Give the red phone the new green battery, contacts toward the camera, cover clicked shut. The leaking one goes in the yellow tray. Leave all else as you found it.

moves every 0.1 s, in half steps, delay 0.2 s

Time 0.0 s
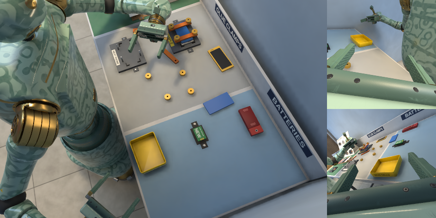C566 R453695270561507579574530440110e357703260 L465689390468507406406506533110e419702473

hold
R500494500 L498494501
R498482501e496480495 L498480501e499476503
R497464499e492460490 L497464499e496454501
R496452500499500498500e491450488 L496450500501500497500e497442499
R497444499e493452488 L497444499e498442501
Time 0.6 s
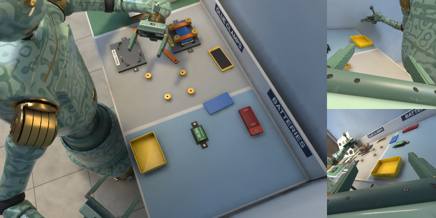C566 R453693270561507579574530440110e356702260 L465686390468507406406506533110e419700473

R500448500e496456489 L500448500e500446500
R500456500e496460491 L501458502e497452497
R500460500e497460493 L500460500e496454495
R500460500e497458493 L500458500e497452497
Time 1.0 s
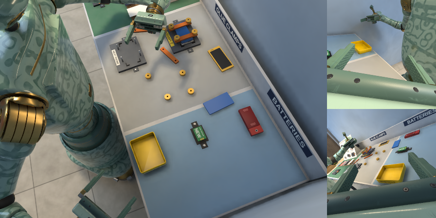C566 R453682270561506579574530440110e355692257 L465675390467507406406507533110e419688473

R500460500e497458493 L500460500e497452497
R500466500501500502500e495458493 L500468500e496454495
R500478500e496462495 L502478499498500501500e496460495
R500492500 L502492499
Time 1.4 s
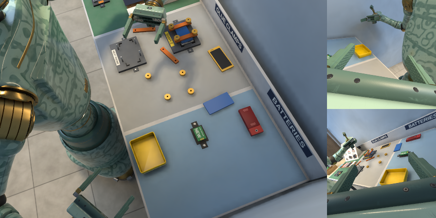C566 R453672270561506579574530440110e354681255 L465666390467507406406507533110e418676472

L500500500501500502500
hold
hold
hold
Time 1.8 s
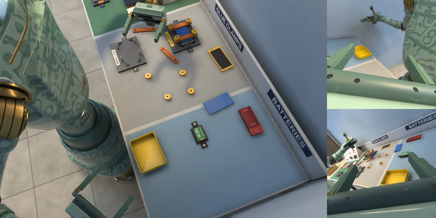C566 R453672270561507579574530440110e354678255 L465666390467507406406506533110e418673472

R513504521499500503495 L509504501502496499500
R530512542496500506486 L519514499506492500495
R548520565494500507500 L528522500512488502500
R557524578493500509491 L534526499514484503492
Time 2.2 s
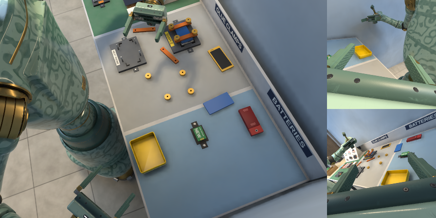C566 R455672272561508579574531440096e354679255 L466666390469508405405506531110e418673472

R563526587494500511500 L542532498516482502500
R564526589492500512491 L547536498516480502496
R566526590491502510500 L547536498517478504500
R566528590491502510490 L547536498519478503496
